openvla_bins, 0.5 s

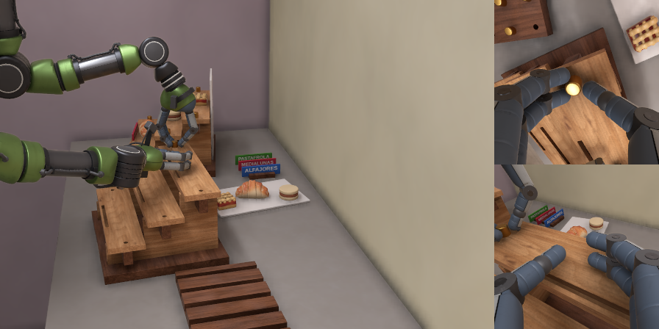R -159 -18 1526, 65 -2 76, 74 25 -63, 21, tips 0 -20 145, 12 18 147, -12 18 147. L -185 -61 1650, -9 91 39, 97 17 -16, 11, tips 0 15 144, 12 -15 146, -12 -13 146. Base. Camera 753, 0 -93 -37

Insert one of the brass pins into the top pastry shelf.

128 128 128 128 128 128 41 128 128 128 128 128 128 128 128 128 127 127 128 128 128 128 68 128 135 130 128 128 129 128 127 129 128 128 128
